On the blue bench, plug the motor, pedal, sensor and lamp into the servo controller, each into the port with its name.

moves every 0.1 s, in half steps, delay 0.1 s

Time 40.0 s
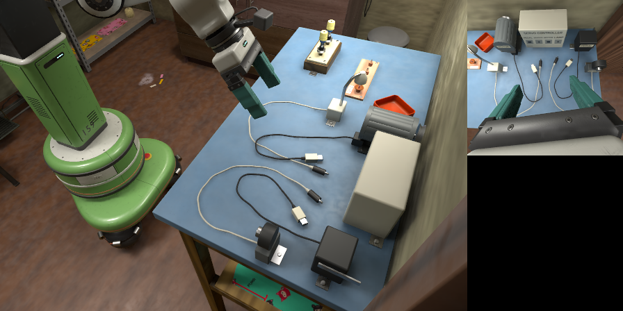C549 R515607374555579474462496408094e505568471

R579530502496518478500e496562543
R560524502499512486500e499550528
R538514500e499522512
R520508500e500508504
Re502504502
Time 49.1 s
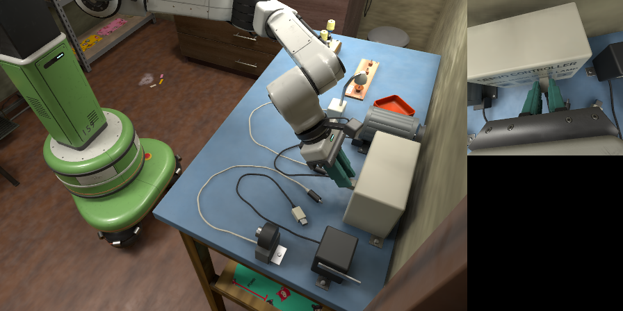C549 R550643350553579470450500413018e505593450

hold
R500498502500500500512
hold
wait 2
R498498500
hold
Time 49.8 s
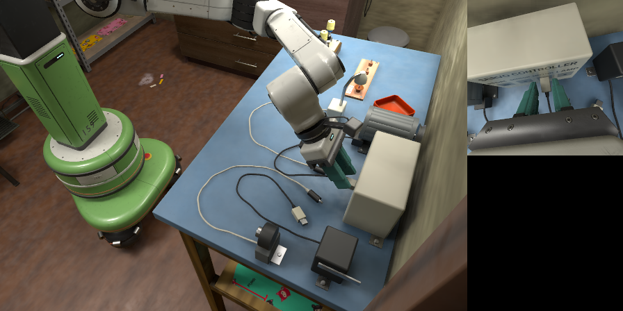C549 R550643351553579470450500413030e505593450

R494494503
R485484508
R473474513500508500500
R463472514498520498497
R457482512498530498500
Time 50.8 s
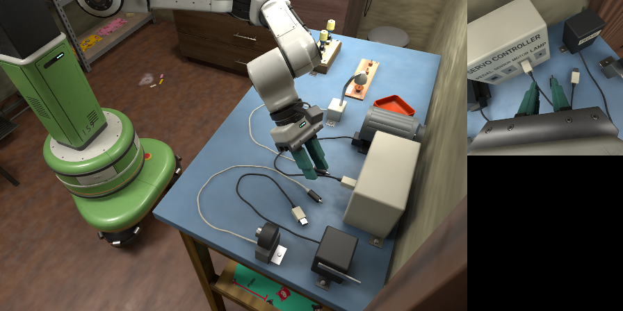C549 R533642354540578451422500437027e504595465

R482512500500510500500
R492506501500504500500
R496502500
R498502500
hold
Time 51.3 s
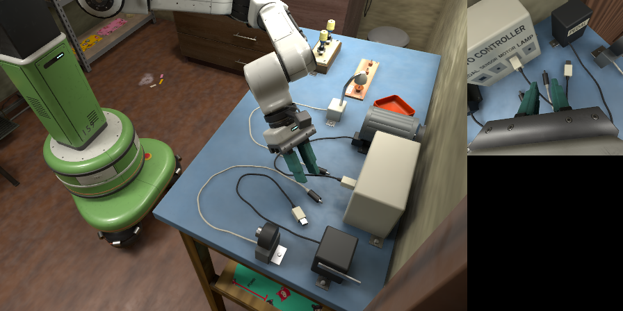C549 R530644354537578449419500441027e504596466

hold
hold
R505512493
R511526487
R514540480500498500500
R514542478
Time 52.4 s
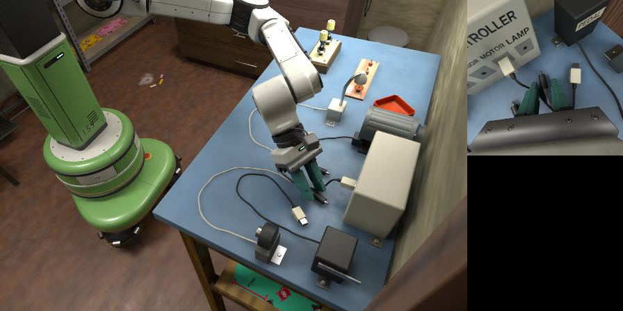C549 R534653349538577450420500440027e503601461

hold
hold
hold
hold
R494506499500500502500
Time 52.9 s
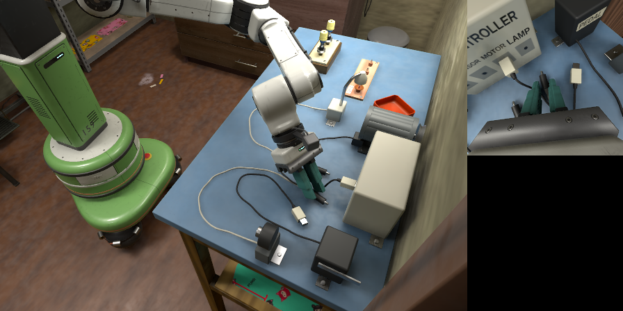C549 R535653349539577450420501440014e503601461

hold
hold
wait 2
R496506498500500504540
R496504498500500504540
R496504498502502502540
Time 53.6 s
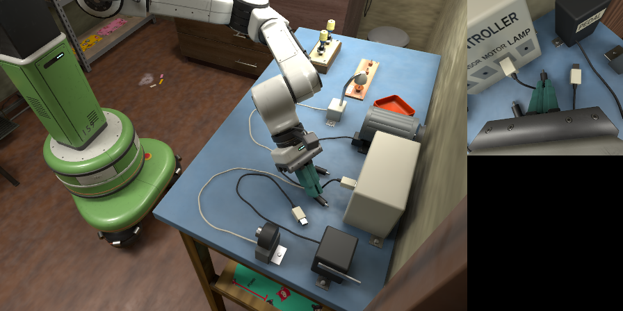C549 R535653349539577449420500439004e503601461

R496504498502502502540
R496504500500500502540
R498500500500500502536
R500482500
R502466500
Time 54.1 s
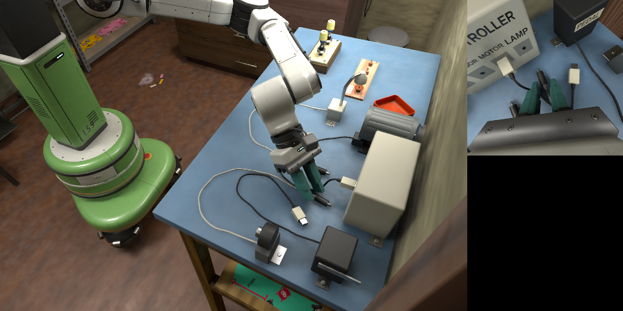C549 R534653349538578450420500440032e503601461

R502458498
R502460498
R500474498
R500486500
hold
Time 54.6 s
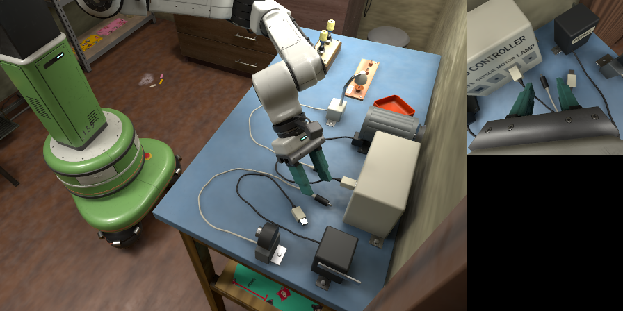C549 R534645349538578450420500440046e504597460

hold
hold
R506498495500492500475
R509498493500484500500
R513502489500478500500
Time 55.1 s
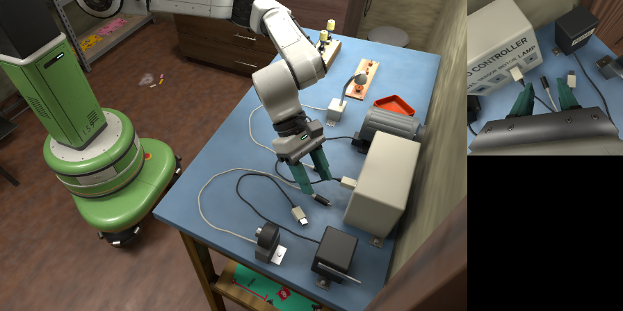C549 R535644348539578450421500438046e504596460

R515506488500474500500
R513516491500476500500
R508524495500482500500
R502532500
R498534500
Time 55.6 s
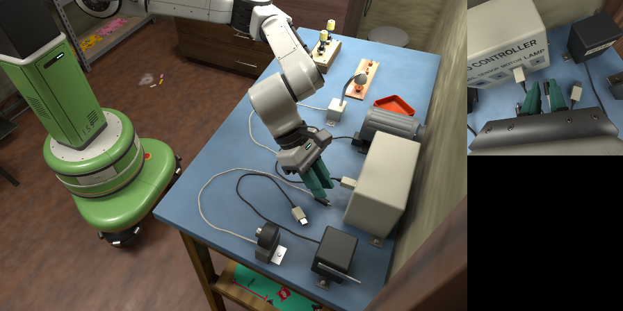C549 R538647346548578459435500424021e504597453

R498530500
R500522500
hold
R500504502
hold
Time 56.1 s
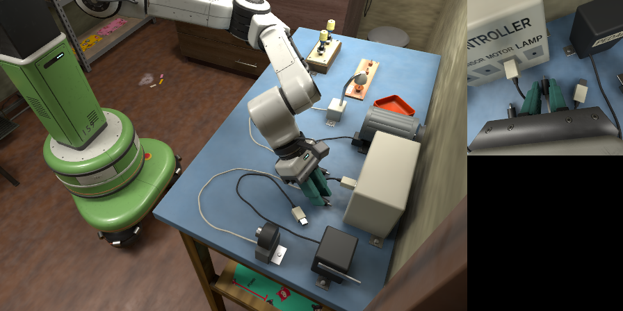C549 R538654346548578459436500423021e503601452

R500500500500500500480
hold
hold
hold
hold
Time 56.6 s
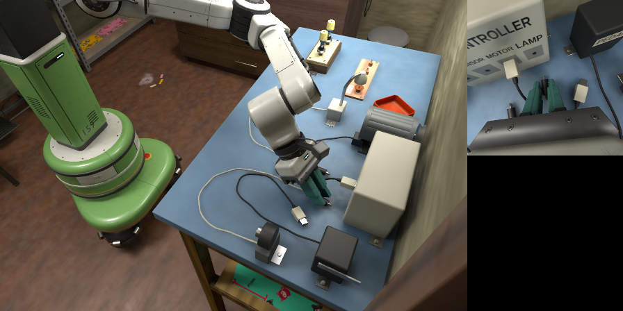C549 R538654346548578459436500423014e503601452

hold
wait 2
R498482500
R498464502500498500500
R500444504500494500500
R503434506500492500500e508458501
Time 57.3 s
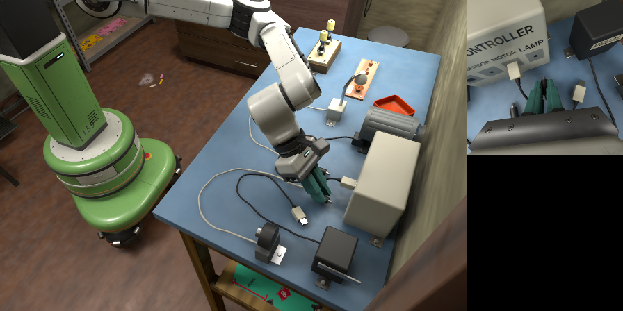C549 R538649346548578460436500423012e504598452

R512440521500488500500
R520458538500486500500
R530480559500484500500
R539496568502482500500
R546512556502486500500
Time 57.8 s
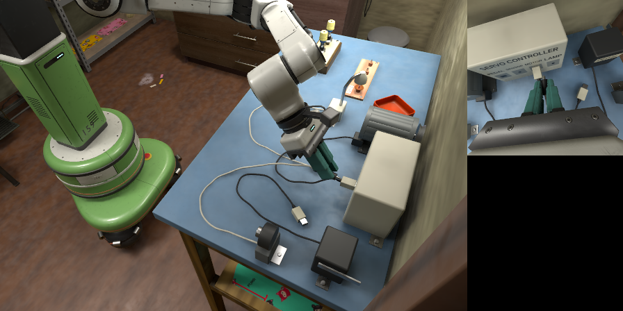C549 R543638356553578466446500416012e505592460

R543522532
R535524511500498500500
R524520498
R511512493
R506504495
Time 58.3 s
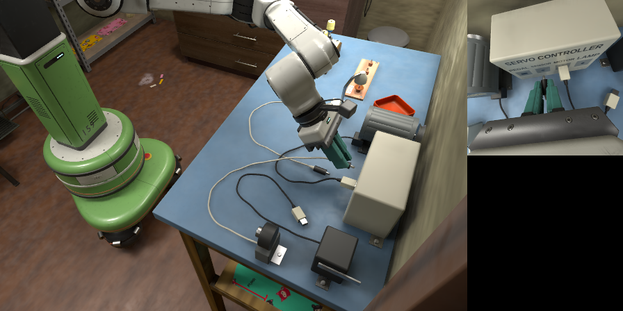C549 R552643361554578469451500413012e505594461

hold
R502500500
R500500500
hold
hold
R502498500
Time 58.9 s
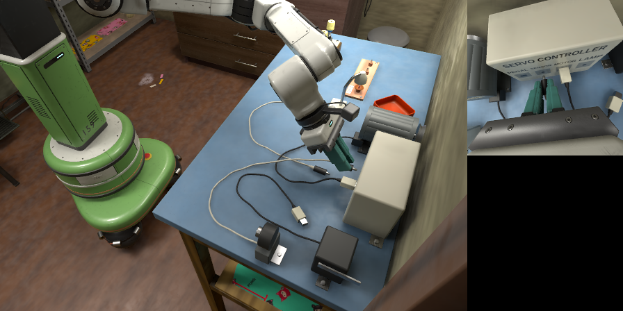C549 R553644361555578469450500413012e505595460

R504498498
R506498495
R508500495
R508500497
R506500495
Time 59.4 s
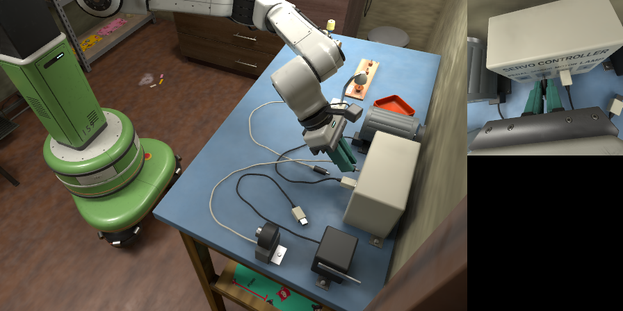C549 R555644360555578469451500413012e505595459

R508498495
R509498493
R513498493498500498500
R515498490497500494500
R517496490497500494500
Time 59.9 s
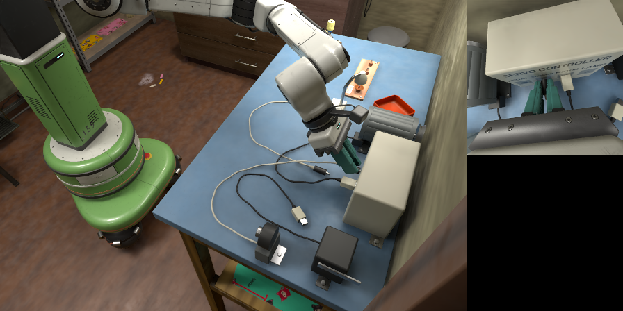C549 R557644359555578469450500413012e505595458

R515496492497500494500
R519496490
R521496490495500492500
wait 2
R517496490495500494500
R513496493
hold
R513496493
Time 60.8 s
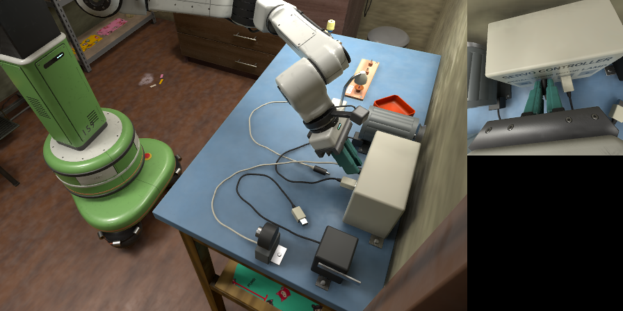C549 R557644359555578469451501413012e505595457

hold
hold
R508498497498500498500
R502498500498500500500
R500498500
R498498500
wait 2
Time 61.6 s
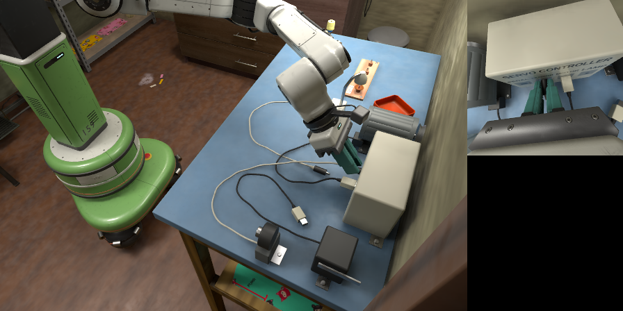C549 R557644359555578469451500413012e505595458

R498498500500500500515
hold
hold
hold
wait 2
R494492505
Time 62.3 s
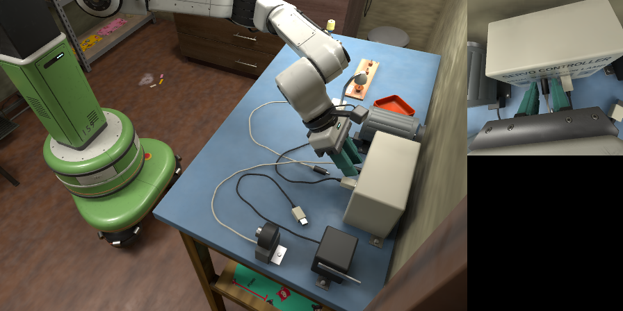C549 R556644359555578469451500413027e505595458

R485480510
R468472525500502500492
R448474543500504500500e500482556
R438488559500506500500
R440512564502506500500
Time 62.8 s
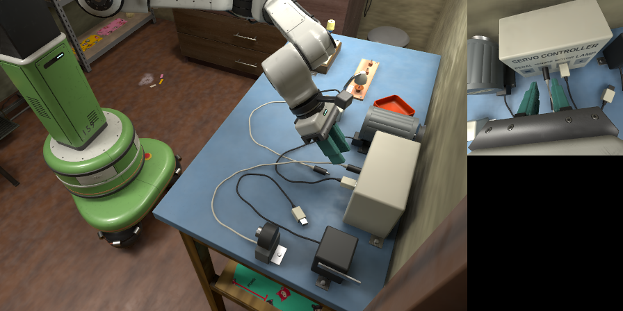C549 R548639366554577468449500414027e505592465

R453526557502504502500
R468524541
R480514524500502502500
R491508511
R496502504
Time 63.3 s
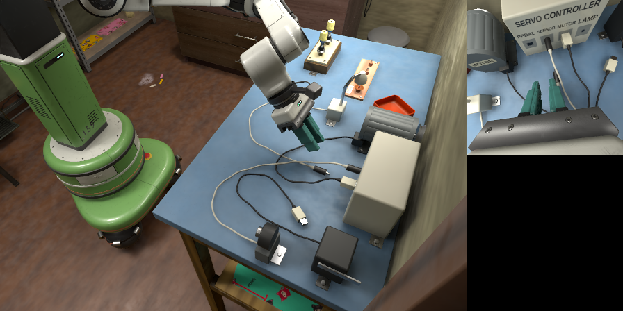C549 R539643377553578466446500416019e502595479

hold
hold
R500500500
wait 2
R504504496
R507512489
R513520485
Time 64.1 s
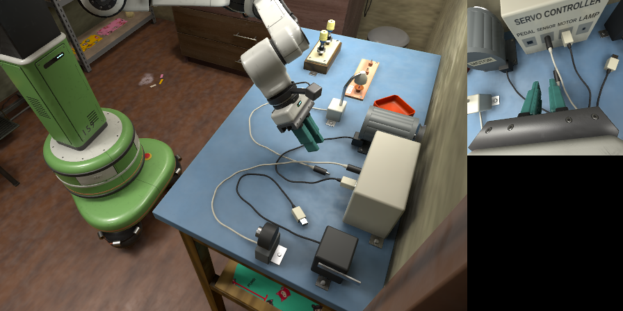C549 R539645376553578466446500416019e502596478

R514524482
R512524481
R504518478
R495510474
R489504475
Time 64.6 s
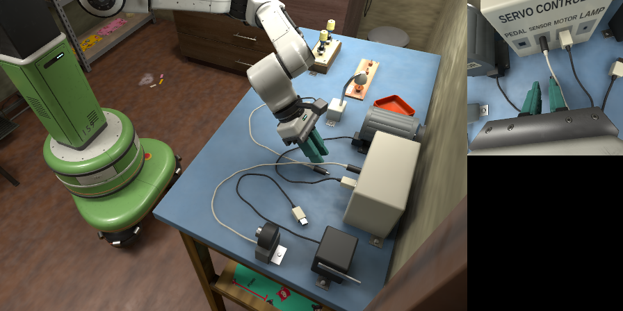C549 R542650371553578466446500416019e502598474

R490502479
R495504486
R499510492
R502514496
R502514500
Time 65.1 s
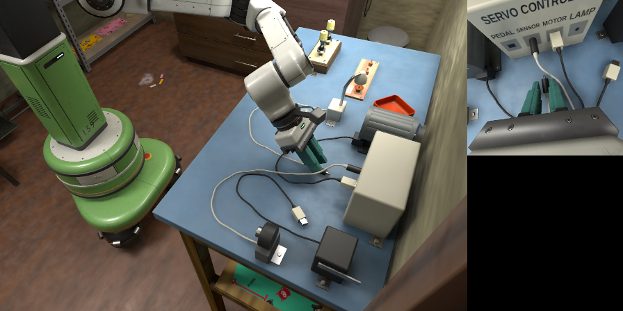C549 R540652367553578467446500416019e503599469

R502512500
hold
R500502500
hold
R500500500500500500481
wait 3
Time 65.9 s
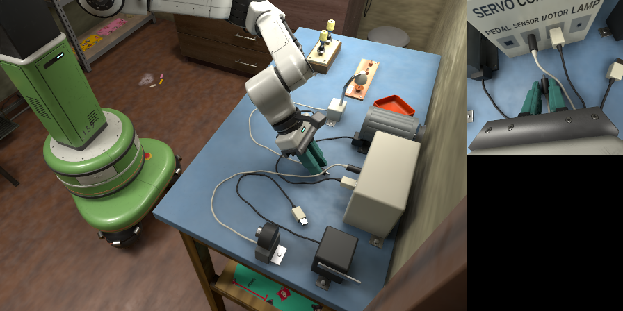C549 R541654367553578466446500416019e502601469

hold
hold
hold
hold
R489492509
R476484519
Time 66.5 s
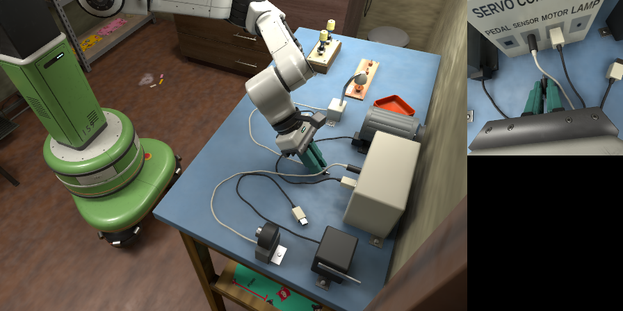C549 R540654367553578466446500416013e502601469

R470470525
R472458521
R485442508500498500500
R495438488500496500500
R500454462500496500500
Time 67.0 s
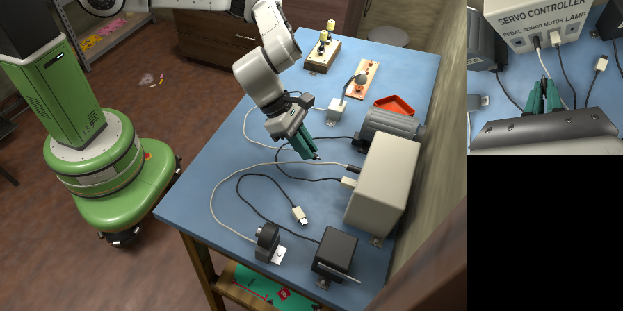C549 R535643371553578467447500415012e503597474

R502474436500496500500
R504492415500496500500
R506500405500496498500
R515510412
R525520429500498500500
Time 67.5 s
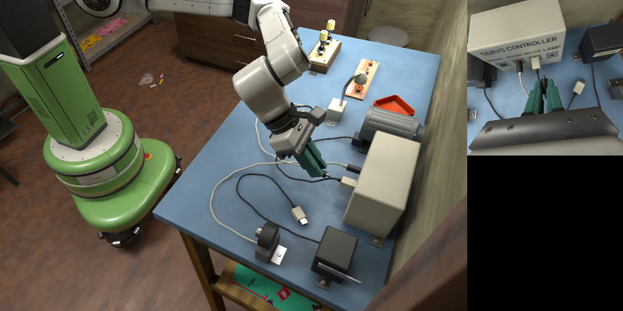C549 R537640350554578469450500413012e505593451

R530522455
R524518476
R515510490
R506506497
R502502500
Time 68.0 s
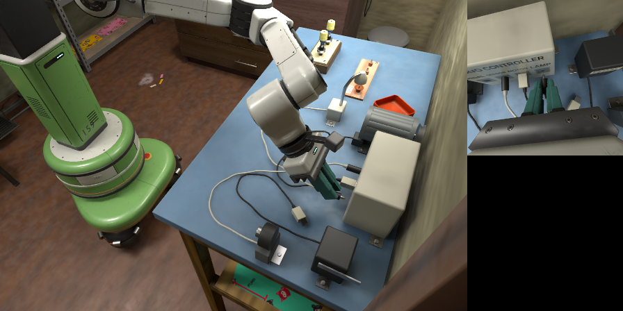C549 R542644343554578469451500413012e504594444

hold
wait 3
R504498500
R506498499
R508500497
R508500495
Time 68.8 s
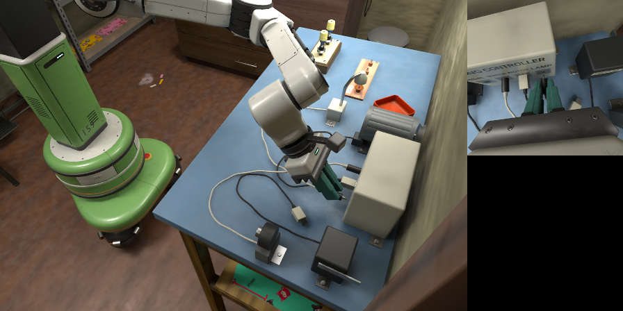C549 R543644343554578469451500413012e504595443

R506500495
R506498497
R508498495
R510498495
R515498492498500496500
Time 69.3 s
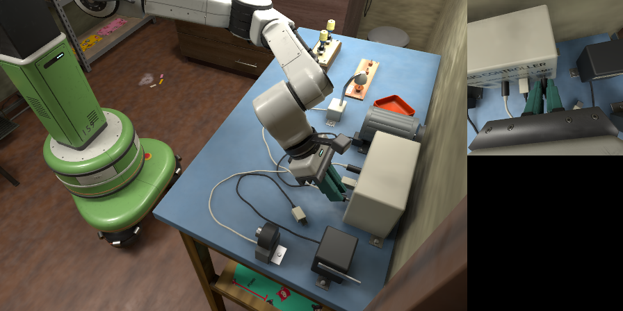C549 R544644341554578469451500413012e504595442

R517498492497500494500
R517496492497500494500
R517496492
R519496490495500494500
R521496490495500492500
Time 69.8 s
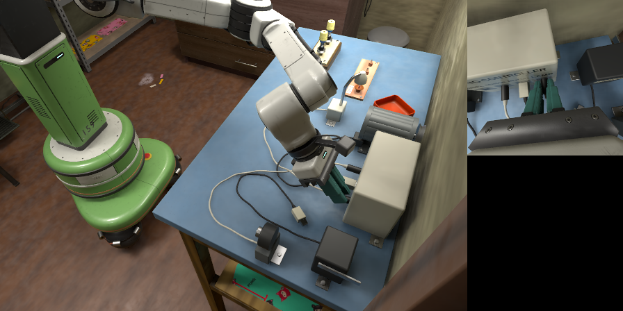C549 R546644341554578469451500413012e503595441

hold
hold
R519496492
R516496494495500494500
R514496495
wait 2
R508498497498500496500
R502498500500500498500
R500498502500500500500
hold
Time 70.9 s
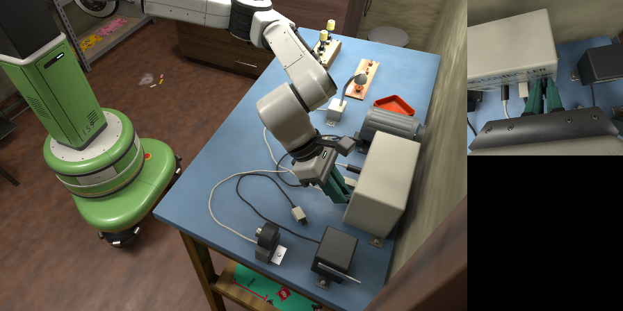C549 R546644341554578469451500413012e504595441

hold
R500498502500500500518
hold
hold
hold
hold
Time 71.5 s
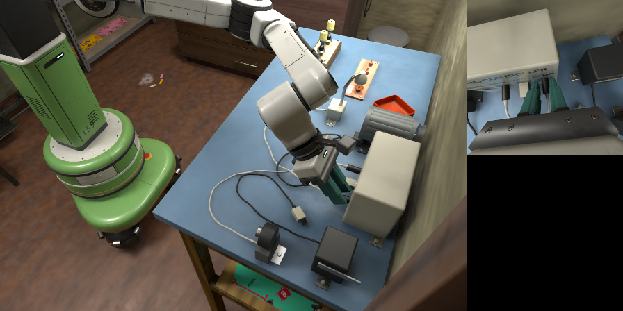C549 R546644341554578469450500413030e504595442

hold
R496498500
R486486505
R477474510500504500500
R469472513500518500500e508484535
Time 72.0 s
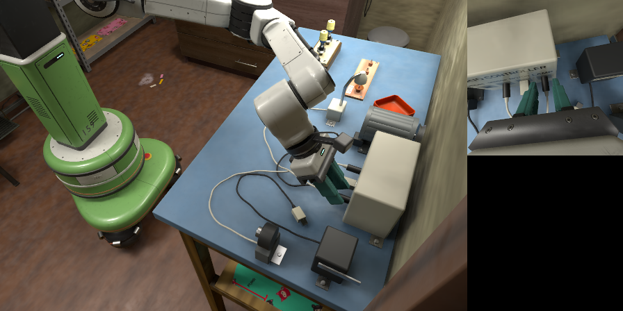C549 R543641342554578469450500414030e504594443

R465478510500532500500
R461486508500538500500
R458494504500540500500
R456504504500540500500
R456510502500540500500
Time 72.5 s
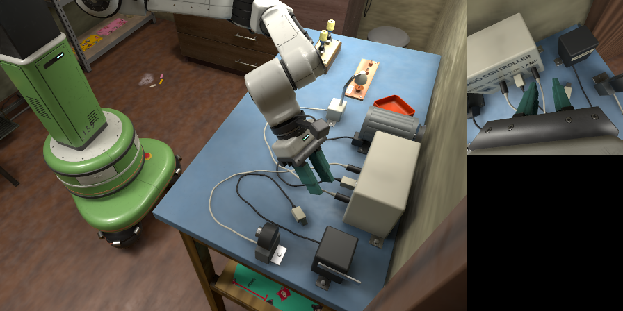C549 R534638344543578454427500432030e505593452

R458516500500540500500
R460518498498538500500
R462516500498532500500
R468514501500526500500
R478510500500516502500
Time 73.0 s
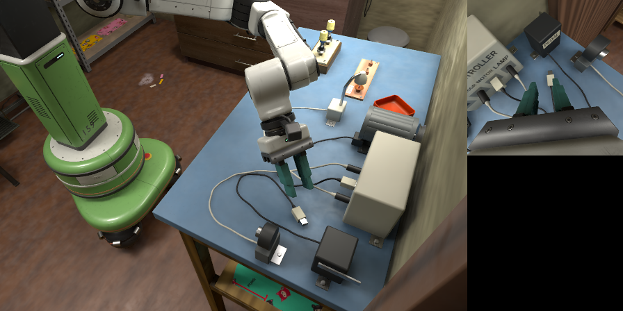C549 R523643344525577442408501461030e504599461

R488506499500506502500
R496502500500502500500
R498500500
hold
hold
R503512492
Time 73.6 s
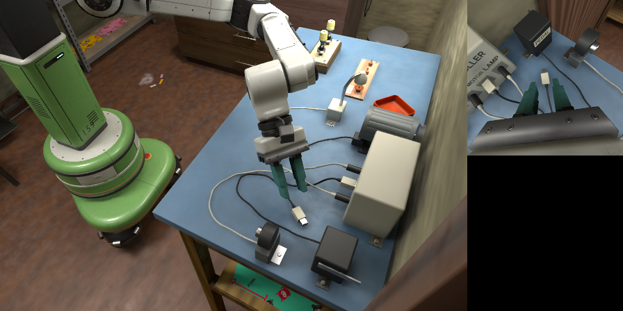C549 R521643344523578441407500464030e504599461

R506528483
R510540477
R512542477
R508534481
R505522487500498500500
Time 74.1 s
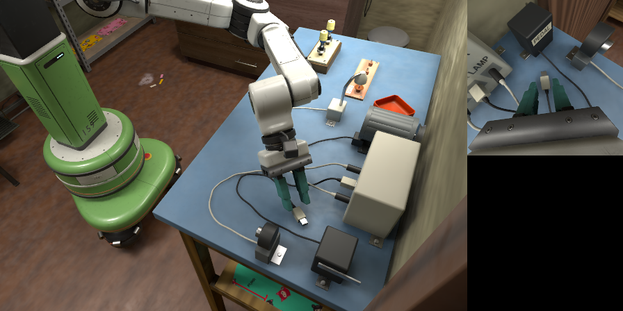C549 R523652339523578441407500464030e502604456

R501510494
hold
hold
R500498500500500500470
hold
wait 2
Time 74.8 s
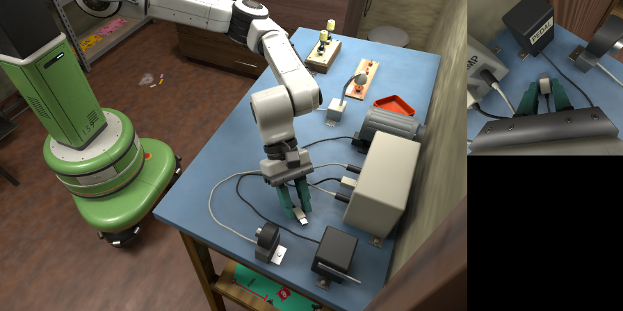C549 R524654338523578441407500463030e502605455

hold
hold
hold
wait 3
R500482500
R500464502
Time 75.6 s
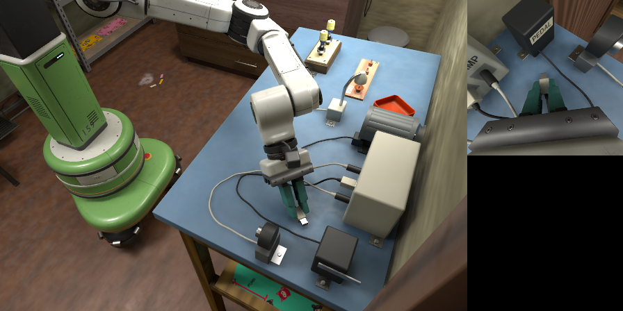C549 R524654338523578441407500463018e502605455

R505446508500498500500e511462507
R511440513500494500500e511458511
R523452528500482500500
R532472543500472500500
R539488552500466500500
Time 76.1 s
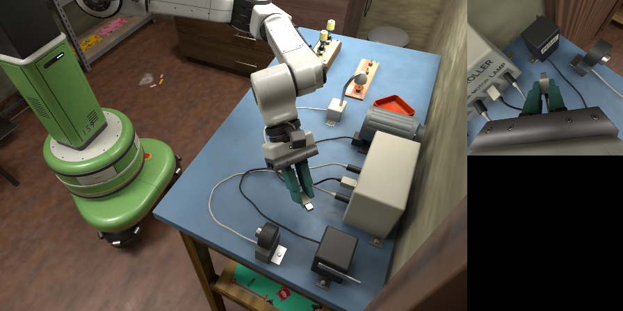C549 R527641342528578444411500455018e505596459

R542494554500464500500
R542496554500462500500
R544496556500462500500
R542496556502464500500
R542498556502464500500
